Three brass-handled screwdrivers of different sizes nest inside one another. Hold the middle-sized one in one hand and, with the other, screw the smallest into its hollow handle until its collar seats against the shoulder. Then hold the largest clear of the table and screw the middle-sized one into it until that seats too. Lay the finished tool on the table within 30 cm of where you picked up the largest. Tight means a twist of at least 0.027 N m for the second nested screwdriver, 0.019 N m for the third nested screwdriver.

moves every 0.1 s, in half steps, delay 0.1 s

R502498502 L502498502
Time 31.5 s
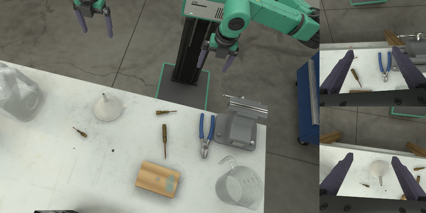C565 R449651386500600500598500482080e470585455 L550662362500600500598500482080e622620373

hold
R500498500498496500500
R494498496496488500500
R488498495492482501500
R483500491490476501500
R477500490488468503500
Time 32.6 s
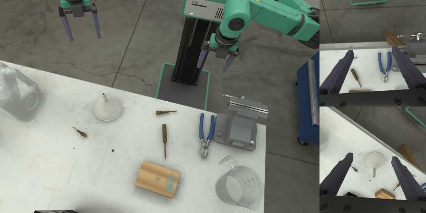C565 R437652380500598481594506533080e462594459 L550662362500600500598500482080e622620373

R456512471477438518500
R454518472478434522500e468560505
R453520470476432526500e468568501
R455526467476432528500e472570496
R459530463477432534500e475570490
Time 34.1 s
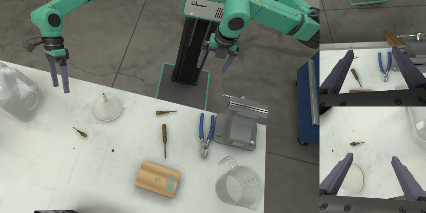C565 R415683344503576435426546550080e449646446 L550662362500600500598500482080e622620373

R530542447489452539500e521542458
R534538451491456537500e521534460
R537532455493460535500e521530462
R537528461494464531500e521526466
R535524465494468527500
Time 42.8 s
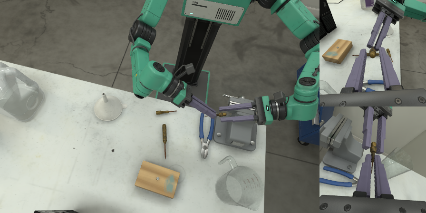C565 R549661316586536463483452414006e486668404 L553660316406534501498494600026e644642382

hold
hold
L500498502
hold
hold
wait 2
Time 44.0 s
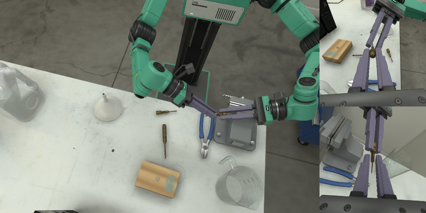C565 R549661316586536463483452414025e486668404 L553660316406534501498494600012e644642382

hold
R492498505
R480502506
R458508505 L498498504518492499500
R436514507504502500500e485502511 L498498504550480498500
R429520512514506501500e481500512 L498498502570474500500
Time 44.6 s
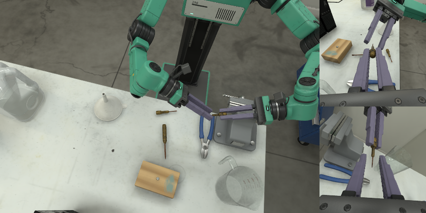C565 R545662317585536463483452414026e484668405 L553660316406535500496488599012e644642382

R437524515528510500500 L500498502576472500500
R455526516544518499500 L500498502578472500500
R473526516558528499500 L500498502578472498500e496480494
R485526517566534501500 L500498504562478499500e498474496
R485526519570540500500 L502496502530488500500
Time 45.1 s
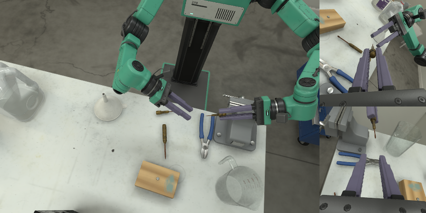C565 R530669320580547464469482407026e479667408 L552660316406535501474428564012e644638382

R485528519568544503500
R485528519566546503500
R485526519564550503500
R483526519563554505500 L500498504500500500500
R483526519559558505500 L500498504
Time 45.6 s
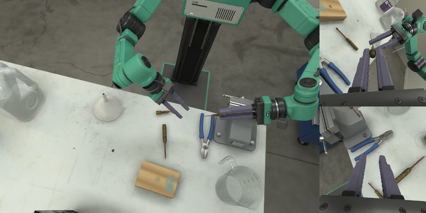C565 R526677324566570471434535433026e475662408 L553660316406535501471420552012e644636382

R486526521557560508500
R484526521553562508500e507490487
R483526519549566510500e509492487
R483524519547568512500e509490487
R483522519543568513500
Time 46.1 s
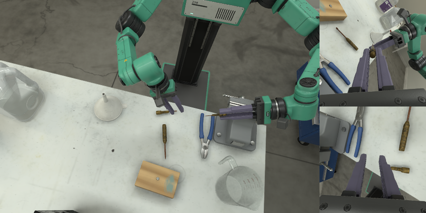C565 R522685329546587480412547502026e475659406 L553660316406535501471420552012e644636382

R483524519539570515500
R483524519535574517500
R484524521531574518500
R484522521527574518500
R481522520524574520500
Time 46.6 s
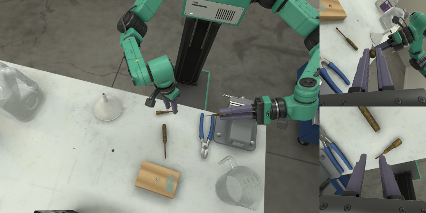C565 R517692334522597490433522571026e477657403 L553660316406535501471420552012e644636382

R483520519520572523500
R487516517514560519500e507486489
R491510513509542513500e501482492
R493506509505524508500e502486494
R496502504502510504500e502492496
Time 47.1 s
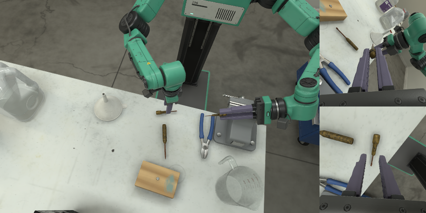C565 R513697338502600499482501598026e479654400 L553660316406535501471420552012e644636382

hold
hold
hold
R500504502500500500495
R500514504
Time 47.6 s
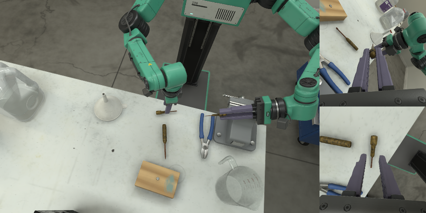C565 R513698338500600500486500599026e479653400 L553660316406535501471420552012e644636382

R500526504
R500536502498500500500
R500538502
R500532502
R498522502
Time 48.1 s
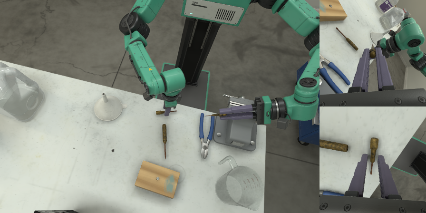C565 R513706338500600500486500599021e479656401 L553660316406535501471420552012e644636382

R500510502
R500504502
hold
hold
R498498504500500498479
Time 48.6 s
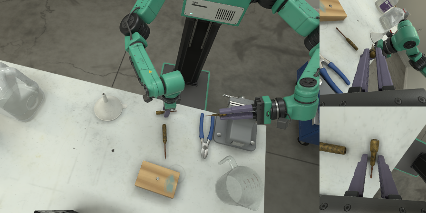C565 R513709338500600500486500599021e480657402 L553660316406535501471420552012e644636382

hold
hold
hold
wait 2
R500488502
R500474502
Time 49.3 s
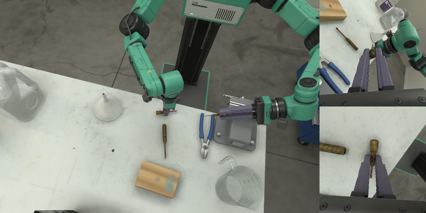C565 R513709338501600500486500599010e479658402 L553660316406535501471420552012e644636382

R502456500498492500500
R504446496496480498500
R505450492492462497500
R507458487488444497500
R509468485484432497500
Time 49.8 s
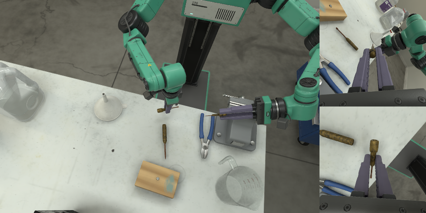C565 R514698336502600497471504596010e478653401 L553660316406535501471420552012e644636382

R511474483482428497500
R511476481482426499500
R511474481480424504500
R511474483478424504500
R513474483476426506500
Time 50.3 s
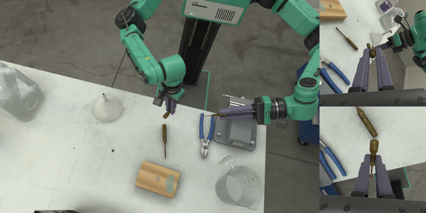C565 R517690331510598483414517548010e475650401 L553660316406535501471420552012e644636382

R513474481475426508500
R511474481475426510500
R511474483475426512500
R511474483473428514500
R511474483471428514500
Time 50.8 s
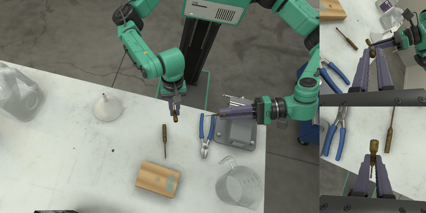C565 R520684326517594471402513485010e474648402 L553660316406535501471420552012e644636382

R511474483469430516500
R511474481470430520500
R511472481468432523500
R513472483468432523500
R513474483468434523500
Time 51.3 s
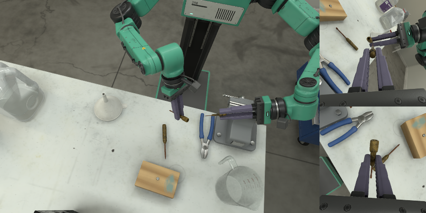C565 R523677319525587458438481424010e472646403 L553660316406535501471420552012e644636382

R513474485468442523500
R517476489472452520500e504502498
R522480494481468516500e511500491
R526484498491482509500e517500487
R522488500e513498489
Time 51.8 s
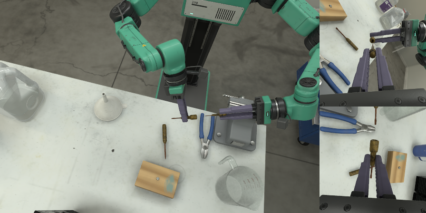C565 R527671316530582450478455413010e472646403 L552660316406535501471420552012e644636382

R516492501498498500500
R508494501
hold
hold
hold
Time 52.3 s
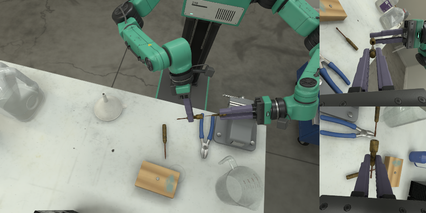C565 R531670315530581450482453414010e474646401 L553660316406535501471420552012e644636382

R504496504
R508494503
R516492503500500502500
R520492502
R520492504
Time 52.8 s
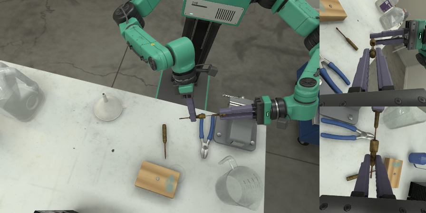C565 R534669315530581450482453413010e475645400 L553660316406535501471420552012e644636382

R518490503
R512492503
R508494503
R508494503
R508494503
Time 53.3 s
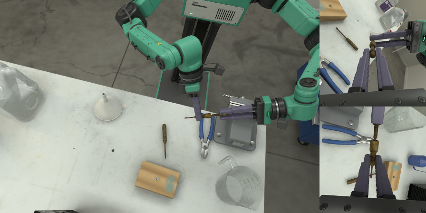C565 R538667316529581450482453413010e477644398 L553660316406535501471420552012e644636382

R508496503
R506496502
R504496502
hold
hold
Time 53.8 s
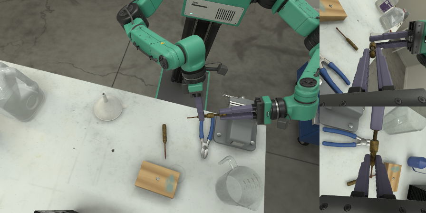C565 R540667315529581450483453413010e479643398 L553660316406535501471420552012e644636382

R500498504
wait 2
R510494503
R518490503
R518490503
R512494503 L500498502492502501500
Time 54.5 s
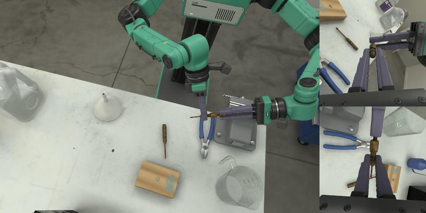C565 R542666316530581450482453413010e480643397 L553660316406535501471420552012e644636382

L498498502456516499500
L498498502418530500500e496508498
R500498504 L496498504400536500500
L498498504398536500500
L498498504398538500500
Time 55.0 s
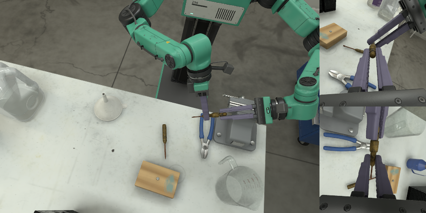C565 R543665316530581450482453413010e481642396 L553660316406535500487466593012e644638382

L498498502396538500500
R500498502 L496498502396538502500e496514500
L496498502396538500500
L496498504396538500500
L496498504398538500500
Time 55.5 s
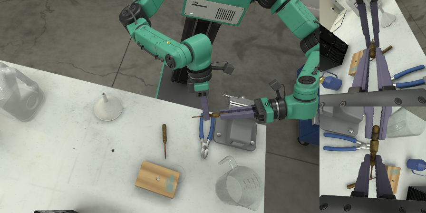C565 R543665315529581450482453413010e481642396 L553660316406535499521558579012e644642383

L496498504398538500500
L496498504396538500500e492514497
L496500504396538500500
L496498504396538500500
L496500504398538500500
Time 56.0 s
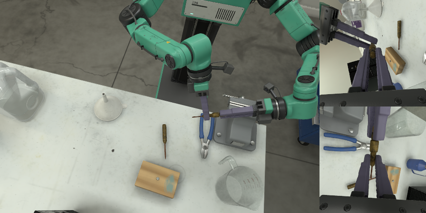C565 R543665316529581450482453413010e481642396 L553660316406534499534593488012e643647383

L496500504398538500500e490512497
L496500502396538500500
L496498504396538498500
L498498504396538500500
L496500504398538500500
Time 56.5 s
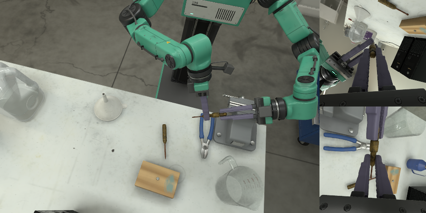C565 R543665316530581450482453413010e481642396 L553660316406534500510529405012e641652383

L496500502398538500500e486512497
L496498502396538500500
L498500504396538500500
L498500504396536500500
L496498504396536500500e490510497
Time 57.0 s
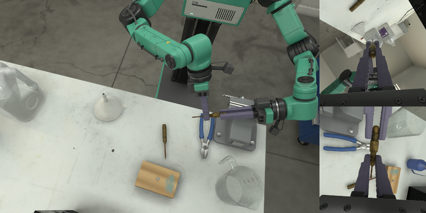C565 R543665315529581450482453413010e481642396 L553660316406534501480446419012e639655383

L496498502398538500500
L496498502398538500500
L496500502402536500500
L498500502428526500500e494504498
L498498504460514501510
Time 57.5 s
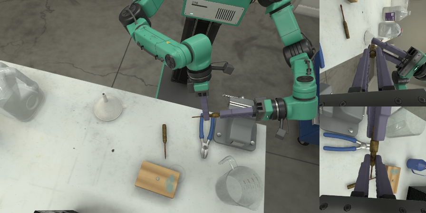C565 R543665315529581450482453413010e481642396 L553660316406535501466406508012e636659383

L498498504482506501508
hold
hold
L498498502508498499500
L500498502544484499500
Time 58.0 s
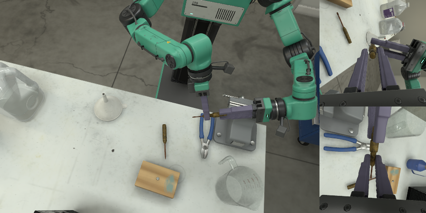C565 R544665316530581450483453413010e481642396 L552660316406534501466407514020e636659383

L500498502580470500500
L500498504596464500500
L500498504600464500500e506484496
L500498504602464498500
L500498502602462498500
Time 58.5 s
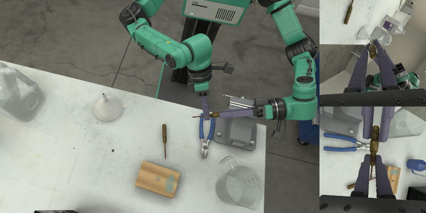C565 R544665316529581450483453413010e481642396 L553660316406534501473427437020e638657383

L498498502600462500500
L498498504600464500500
L500498504602464500500e506482496
L500498504602464500500
L502498502600464500500
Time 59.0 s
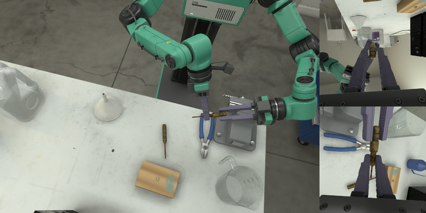C565 R543665316529581450482453413010e481642396 L553660316406534500507521403020e641652383

L500498502600464498500
L500498504602464498500
L500496504602464500500e506480498
L500498504602464500500
L500498502600464498500
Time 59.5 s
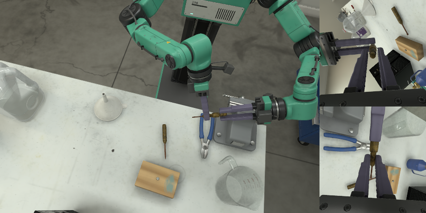C565 R543665316529581450482453413010e481642396 L553660316406534500530586458020e642649383

L500498504600464498500
L500496504596464498500
L498498504564476501500
L498498502530490500500
hold
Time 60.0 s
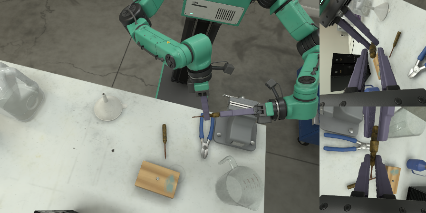C565 R543665316529581450483453413010e481642396 L553660316406534500532587537020e643646383

L498498502502500500500
L500498504
L500498504500500500480
hold
hold
